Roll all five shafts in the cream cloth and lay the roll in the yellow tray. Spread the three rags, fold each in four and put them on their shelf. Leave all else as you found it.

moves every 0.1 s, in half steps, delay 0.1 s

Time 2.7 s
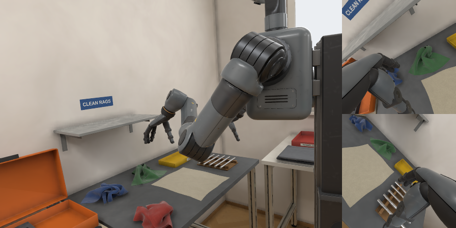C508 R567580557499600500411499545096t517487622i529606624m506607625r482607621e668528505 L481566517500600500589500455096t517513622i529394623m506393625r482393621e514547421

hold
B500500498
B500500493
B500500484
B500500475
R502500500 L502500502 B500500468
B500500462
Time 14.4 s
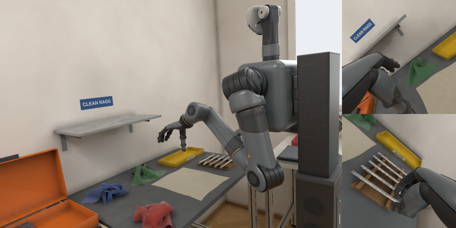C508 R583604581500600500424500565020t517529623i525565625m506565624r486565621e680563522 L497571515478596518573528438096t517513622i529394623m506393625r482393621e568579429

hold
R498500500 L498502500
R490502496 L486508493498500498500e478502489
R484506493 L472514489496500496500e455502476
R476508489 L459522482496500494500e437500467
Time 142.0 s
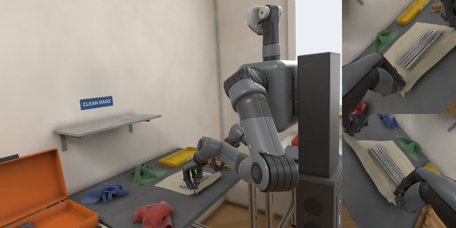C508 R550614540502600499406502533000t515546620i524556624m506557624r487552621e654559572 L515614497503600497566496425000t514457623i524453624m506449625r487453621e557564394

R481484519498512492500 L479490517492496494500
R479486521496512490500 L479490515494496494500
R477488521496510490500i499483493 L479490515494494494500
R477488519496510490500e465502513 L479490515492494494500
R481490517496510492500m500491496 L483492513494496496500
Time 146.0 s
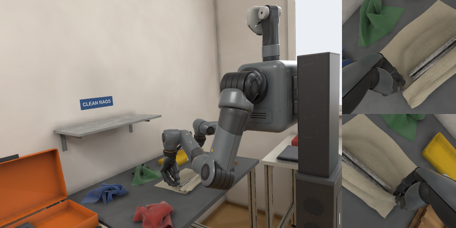C508 R532615555540588472428548549000t515546620i524556624m506557625r487551621e621561575 L497617512536588468566452442000t515458624i524449625m506448625r487449621e531577431

Lt502495498i500503498
Lt502495498
Lt502498499i500501499
R500500500 Li500501500
Li500502500
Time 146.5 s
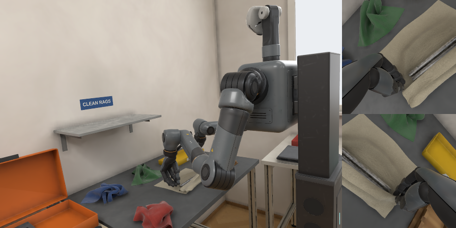C508 R532615555539588473428548549000t515546620i524556624m506557625r487551621e621561575 L497617512536588468566452442000t515457623i524448624m506448625r487449621e531577431

Lt501497499
Lt501498499i500502499
Li500501499
hold
Lt501497499
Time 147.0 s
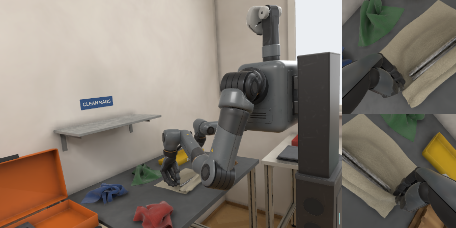C508 R532615555539588473428548549000t515546620i524556624m506557625r487551621e621561575 L497617512536588468566452442000t515458623i524448624m506448625r487449621e531577431

hold
hold
hold
hold
Li500501500
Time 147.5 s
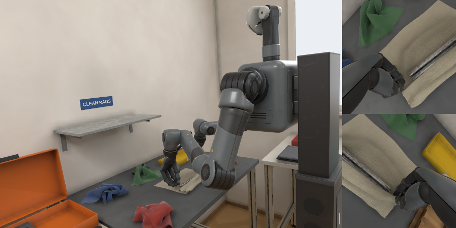C508 R532615555539588473427548549000t515546620i524556624m506557625r487551621e621561575 L497617512536588468566452442000t515458623i524448624m506448625r487449621e531577431

hold
Lt501498499
hold
hold
hold
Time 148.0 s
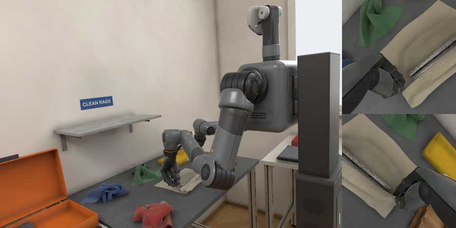C508 R532615555539588473427548549000t515546620i524556624m506557625r487551621e621561575 L497617512536588468566452442000t515458623i524448625m506448625r487449621e531577431

hold
hold
hold
hold
hold
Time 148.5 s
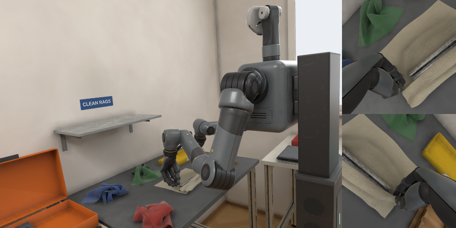C508 R532615555539588473427548549000t515546620i524556624m506557625r487551621e621561575 L497617512536588468566452442000t515458623i524448625m506449625r487449621e531577431

hold
hold
hold
hold
hold
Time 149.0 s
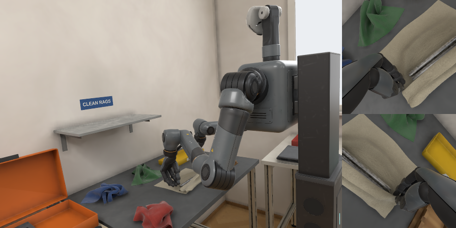C508 R532615555539588473427548549000t515546620i524556624m506557625r487551621e621561575 L497617512536588468566452442000t515458623i524448625m506449625r487449621e531577431

hold
hold
hold
hold
hold
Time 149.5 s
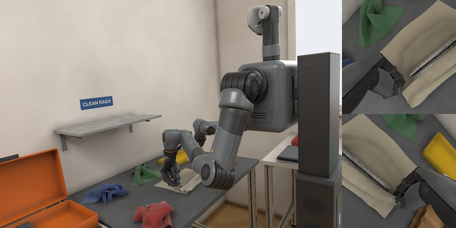C508 R532615555539588473427548549000t515546620i524556624m506557625r487551621e621561575 L497617512536588468566452442000t515458623i524448625m506449625r487449621e531577431

hold
hold
hold
hold
hold
